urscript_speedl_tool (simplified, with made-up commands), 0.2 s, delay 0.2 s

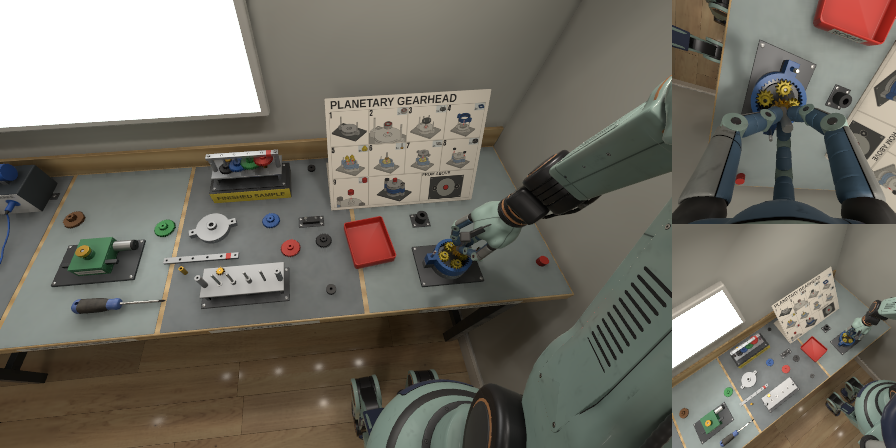R 290 585 314, -20 97 10, 7 -8 99, 7, tips 0 -10 146, 10 6 146, -10 6 146. Base. Head -6 58. Camera 700, 0 85 53, 100 0 0

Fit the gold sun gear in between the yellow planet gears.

speedl(in_tool([-0.004, -0.003, 0.021, 0.00, 0.00, 0.00]), a=5)
rq_move(255)
set_thumb([0.000, 0.000, 0.000])
set_index([0.000, 0.000, 0.000])
set_middle([0.000, 0.000, 0.000])
set_base([0.000, 0.000, 0.00])
set_head([0.00, 0.00])
